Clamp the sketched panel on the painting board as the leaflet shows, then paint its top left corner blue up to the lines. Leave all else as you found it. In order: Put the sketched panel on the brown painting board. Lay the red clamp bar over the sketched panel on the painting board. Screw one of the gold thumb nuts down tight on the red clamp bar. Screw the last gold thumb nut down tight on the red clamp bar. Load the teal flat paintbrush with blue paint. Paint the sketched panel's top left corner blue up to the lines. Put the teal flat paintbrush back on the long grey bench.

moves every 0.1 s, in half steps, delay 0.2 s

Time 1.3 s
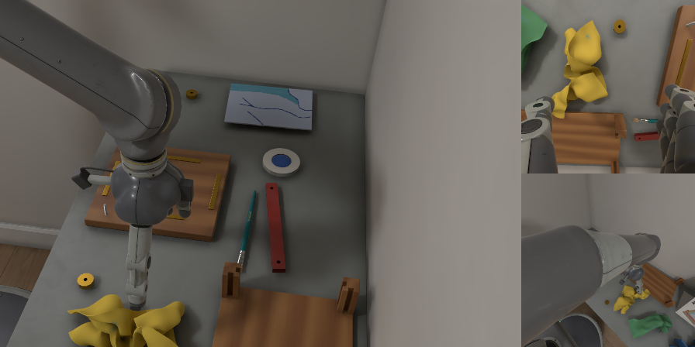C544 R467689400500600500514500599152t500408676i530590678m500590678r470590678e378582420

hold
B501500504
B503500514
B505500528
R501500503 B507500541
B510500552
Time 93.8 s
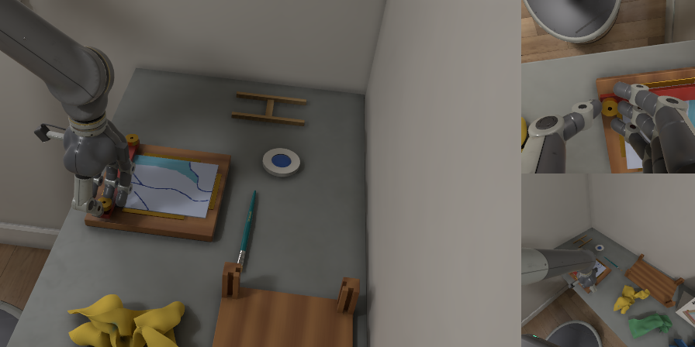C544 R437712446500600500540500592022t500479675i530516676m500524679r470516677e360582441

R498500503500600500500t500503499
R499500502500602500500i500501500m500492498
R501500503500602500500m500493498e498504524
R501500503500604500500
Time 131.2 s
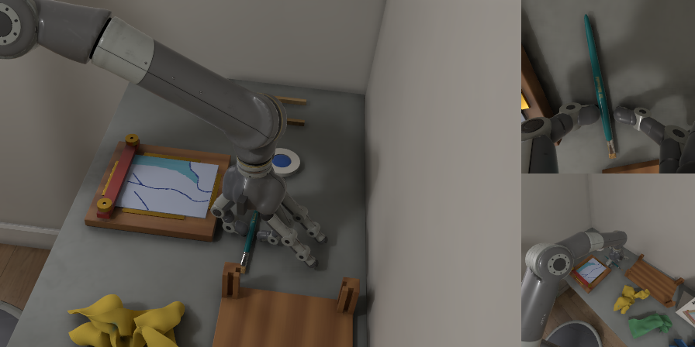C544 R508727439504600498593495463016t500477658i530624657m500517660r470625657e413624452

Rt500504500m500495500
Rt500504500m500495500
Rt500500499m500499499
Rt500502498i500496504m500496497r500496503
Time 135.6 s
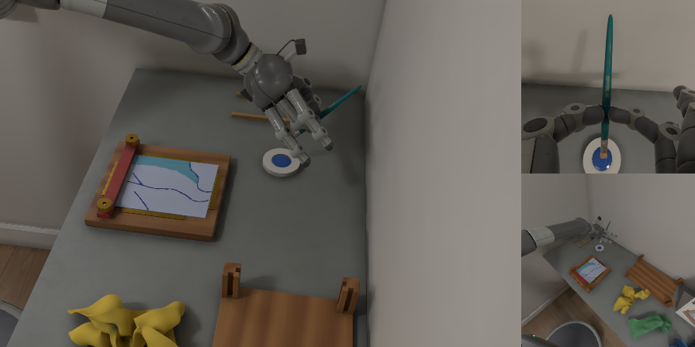C544 R539693487577562487486497401004t500482658i530600674m500510660r470600674e388633496

R497524501
R493546501
R493554501499500497500
R496544500
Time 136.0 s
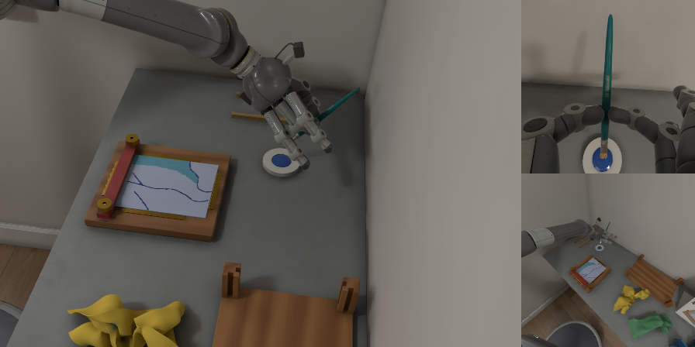C544 R538699487577562487486496401004t500482658i530600674m500510660r470600674e388635497

R498532499
R501522498
R500510500
hold
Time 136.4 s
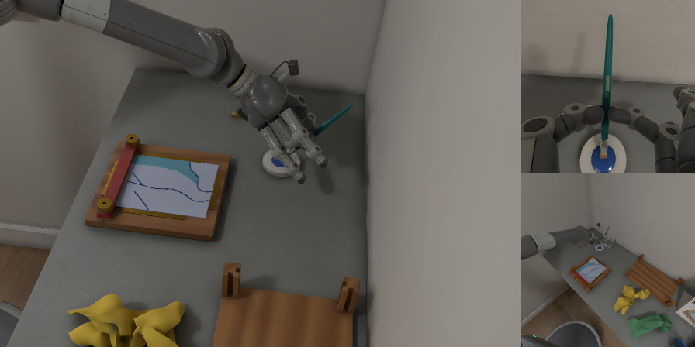C544 R538706487578561487486496401004t500482658i530600674m500510660r470600674e389638498

R500500500
hold
R500498500
R500482500
R497466498
R477460487e479464497
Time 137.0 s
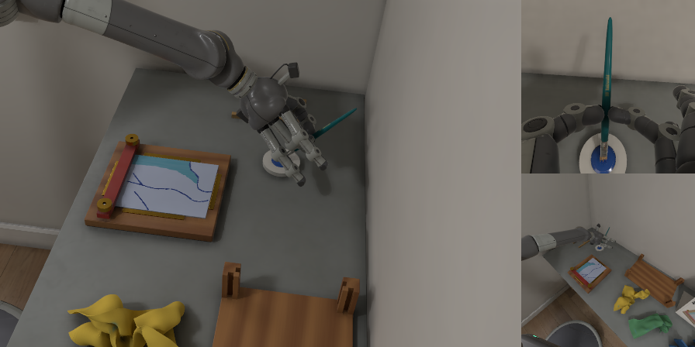C544 R538706487578561487486496401004t500482658i530600674m500510660r470600674e388637498

R456466476501500503500e463448496
R433476465e450430491
R416490453e442418481
R406498450e441416470
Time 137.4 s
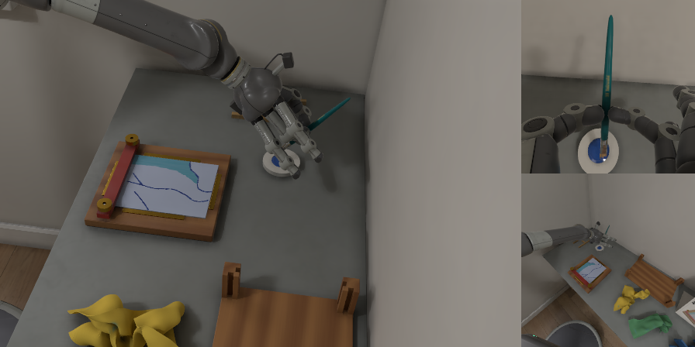C544 R533699485578561487486496401004t500482658i530600674m500510660r470600674e384630497

R406500450e443420462
R409498450e446426457
R411498451e450432454
R425498458501500503500e459448459
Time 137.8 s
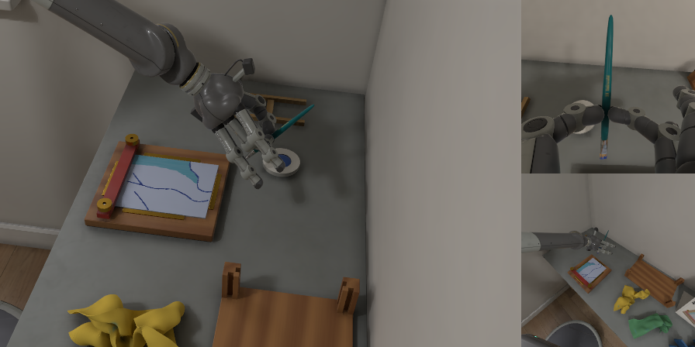C544 R513697475578561487487497401004t500482658i530600674m500510660r470600674e371611490

R446500470
R473502483
hold
hold
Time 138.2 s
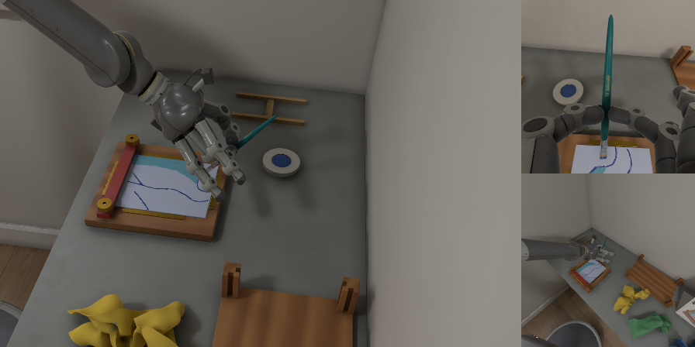C544 R496697465578562488487497401004t500482658i530600674m500510660r470600674e362598479

hold
hold
hold
R501518498
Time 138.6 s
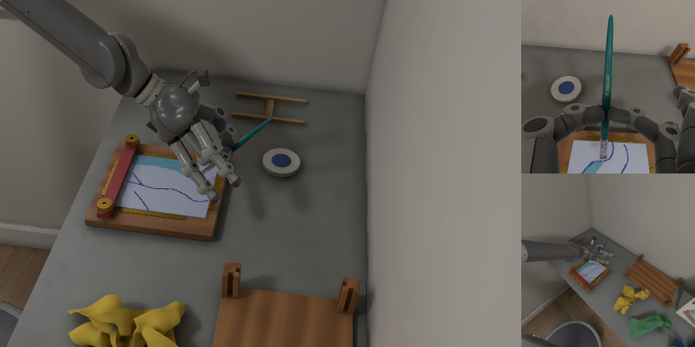C544 R496697465577562488487497401004t500482658i530600674m500510660r470600674e362598480

R502536497
R502536497
R499522497
R498510499
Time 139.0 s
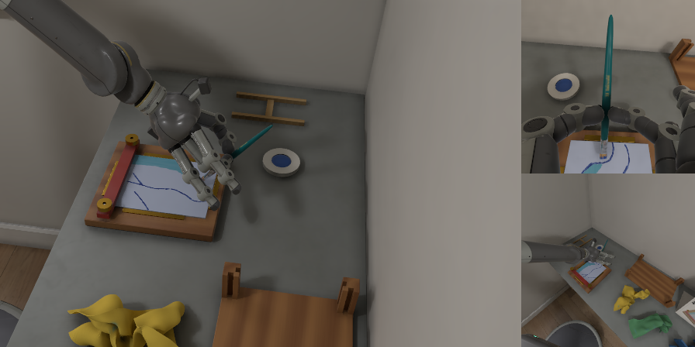C544 R496702465577562488487497401004t500482658i530600674m500510660r470600674e364598479

Rt500502499m500494496
R507500499
R515500497
R521500496
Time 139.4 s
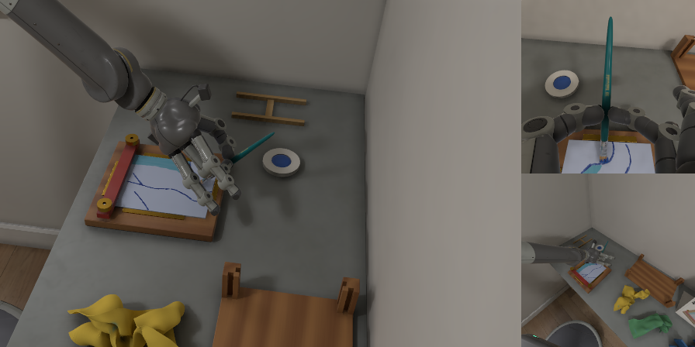C544 R497704465577562488487497401004t500482658i530600674m500510660r470600674e367599478

R522500498
R520500497
R519498499
R511498497
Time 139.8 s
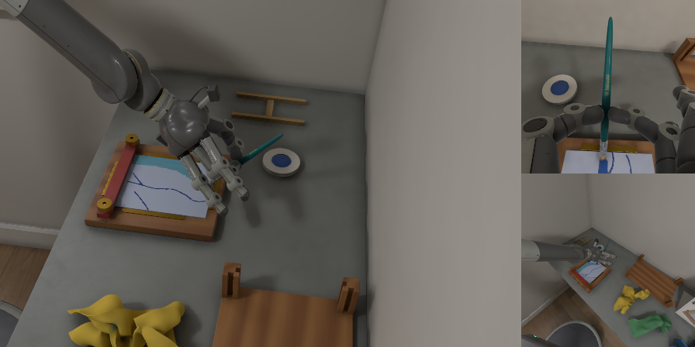C544 R501704464577562488487497401004t500482658i530600674m500510660r470600674e370600478

R503496499
R500486500
R496480503
R474490513
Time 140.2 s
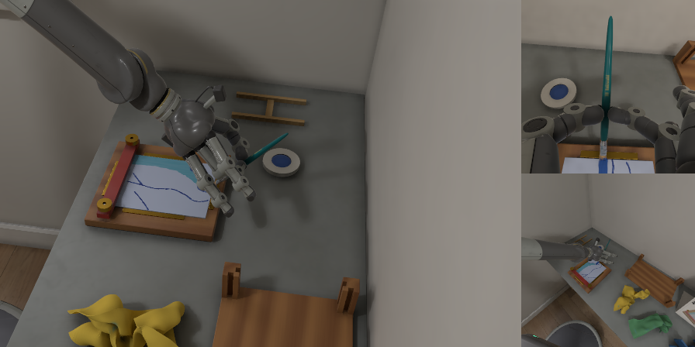C544 R503703464577562488487497401004t500482658i530600674m500510660r470600674e371600478

R456502521
R465512517
R488516505
R500512500
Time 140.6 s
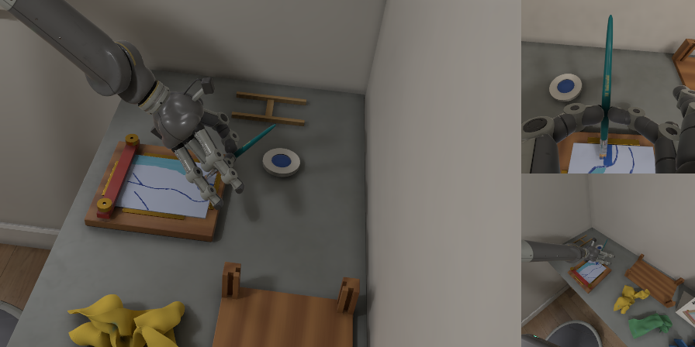C544 R496703467578562488487497401004t500482658i530600674m500510660r470600674e365600481

R502504501
R509500500
R518500496
R522500494
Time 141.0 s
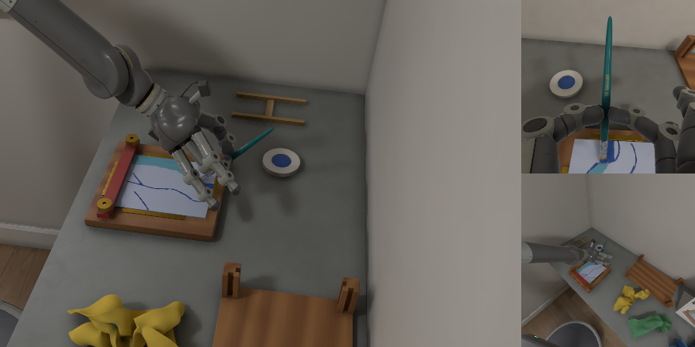C544 R497704467577562488487497401004t500482658i530600674m500510660r470600674e366600481

R521500496
R522500498
R519500499
R513498498
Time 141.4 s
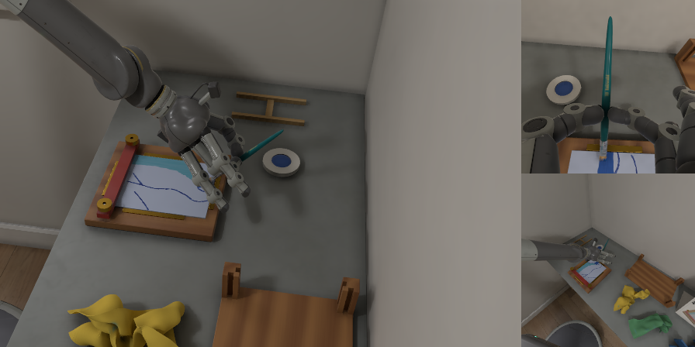C544 R502704466577562488487497401004t500482658i530600674m500510660r470600674e370602481

R504496497
R498486499
R494480503
R472490514
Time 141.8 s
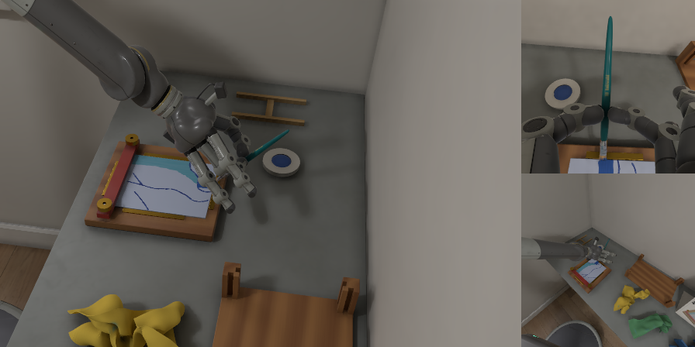C544 R503703466577562488487497401004t500482658i530600674m500510660r470600674e370602480

R453504522
R465510517
R490516506
hold
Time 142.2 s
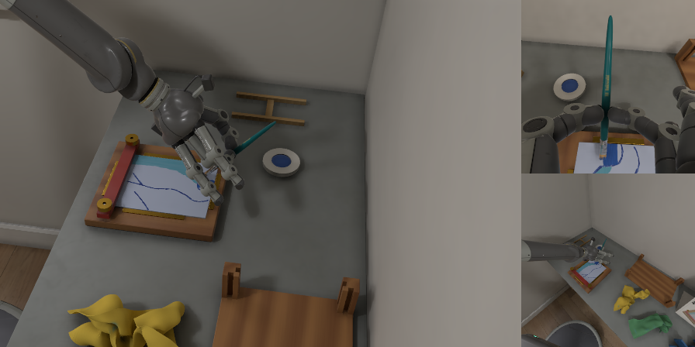C544 R496702469578562488487497401004t500482658i530600674m500510660r470600674e363601483

hold
R508500498
R518500496
R523500495
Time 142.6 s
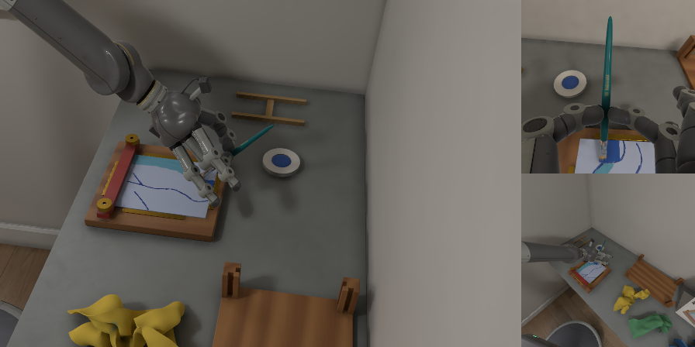C544 R497704469577562488487497401004t500482658i530600674m500510660r470600674e365602483

R522500498
R520500497t500503499m500495498
R520500497
R513498498
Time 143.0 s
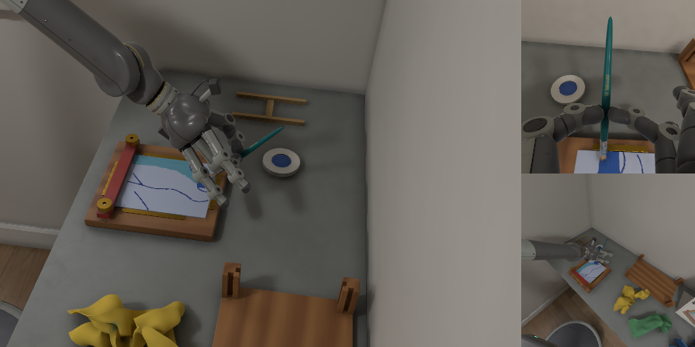C544 R501704469577562488487497401004t500482658i530600674m500510660r470600674e368603483

R505496498
R500486500
R500480500
R500484500
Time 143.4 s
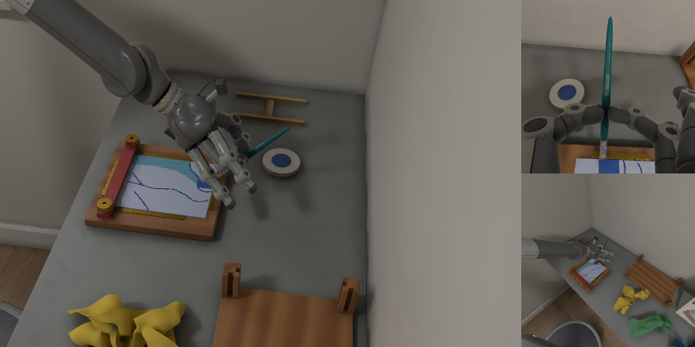C544 R504704468577562488487497401004t500482658i530600674m500510660r470600674e370604483

hold
hold
hold
R470504513
R444508526
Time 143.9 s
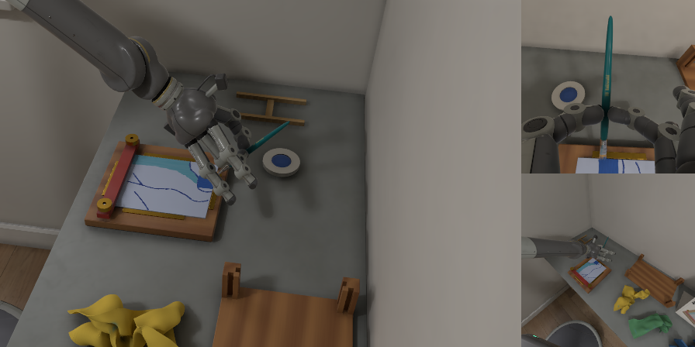C544 R504701468577562488487497401004t500482658i530600674m500510660r470600674e368603483

R456512521
R485516506
R501514498
R501504498
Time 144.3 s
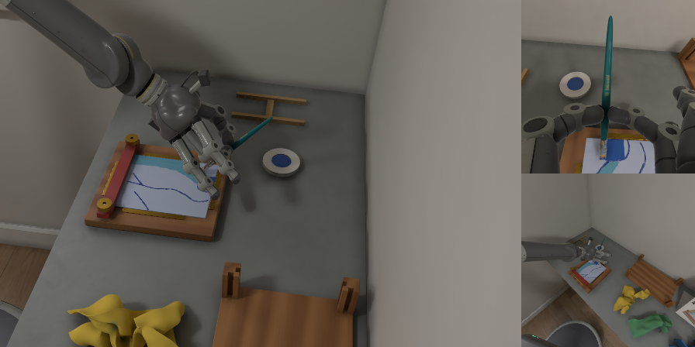C544 R495703472578562488487497401004t500482658i530600674m500510660r470600674e362603486

R510500499
R521500496
R525500496
R524500497
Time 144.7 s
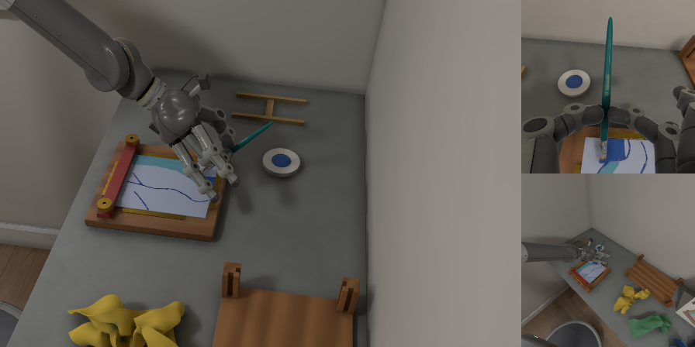C544 R497704472577562488487497401004t500482658i530600674m500510660r470600674e364604486

R524500497
R523500496
R514498496
R505496498
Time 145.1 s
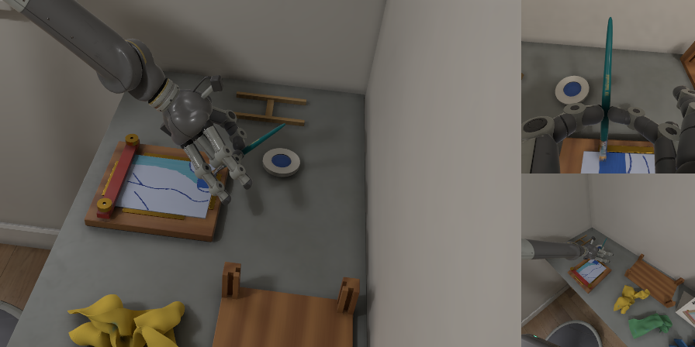C544 R502704471577562488487497401004t500482658i530600674m500510660r470600674e368605486

R499486502
R499480502
R500484500
hold
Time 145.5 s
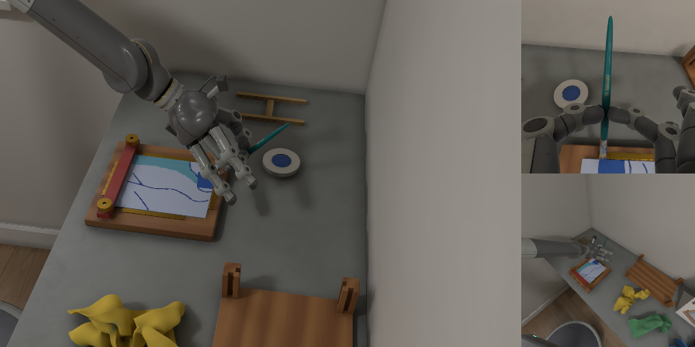C544 R504702471577562488487497401004t500482658i530600674m500510660r470600674e368605486

hold
hold
R510490506
R529482514
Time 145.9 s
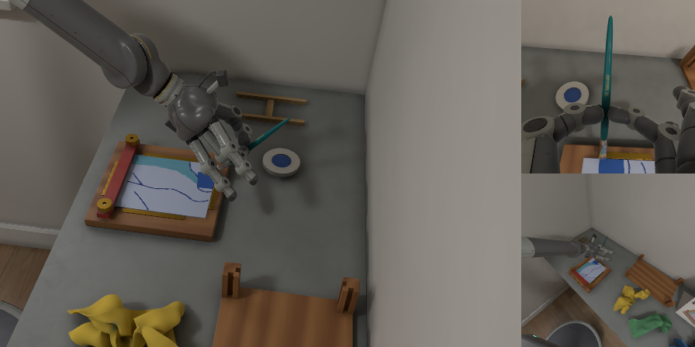C544 R504701471577562488487497401004t500482658i530600674m500510660r470600674e367605486

R563486530
R592496544498500499500
R606500552
R602502552499500497500
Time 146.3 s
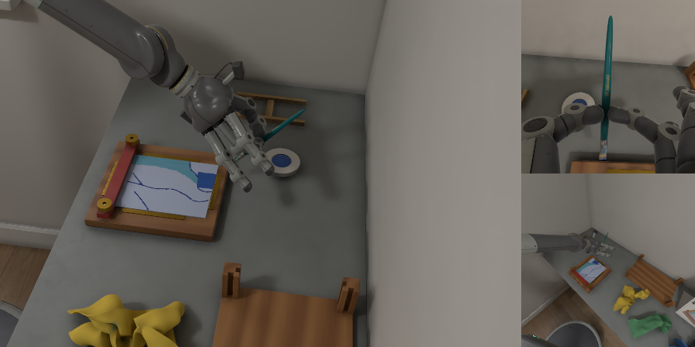C544 R517698477577562487486497401004t500482658i530600674m500510660r470600674e373615493

R589510542
R570522534
R538530519
R511530504
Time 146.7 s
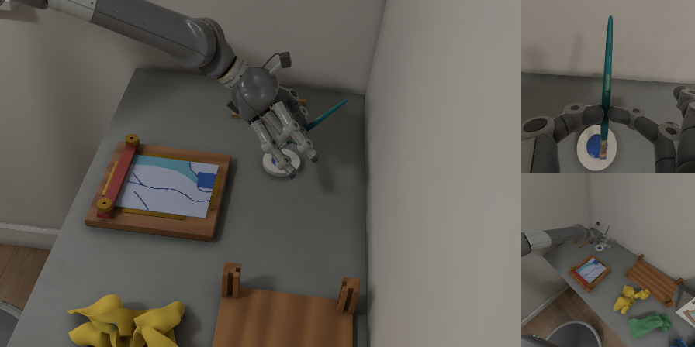C544 R535700486577562486486496401004t500482658i530600674m500510660r470600674e384631498

R500522500
R499514497
R498508499
hold
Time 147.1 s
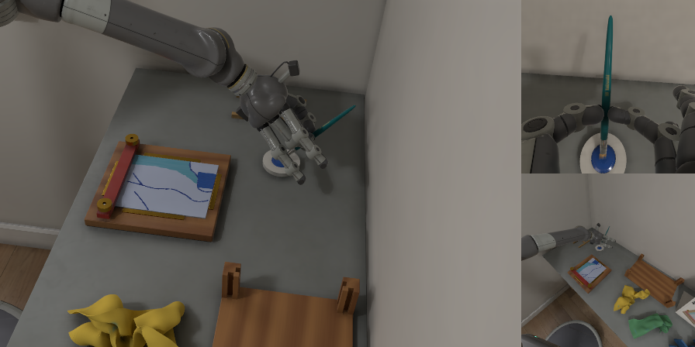C544 R538706488578561487486496401004t500482658i530600674m500510660r470600674e388638498

R500500500
hold
R501496498
R500482500
R497466498
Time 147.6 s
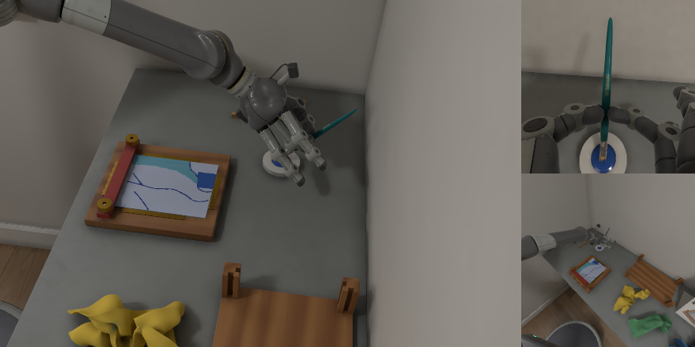C544 R538707487578561487486496401004t500482658i530600674m500510660r470600674e388638498

R477460496
R452466492
R424478485
R406490480500502500500
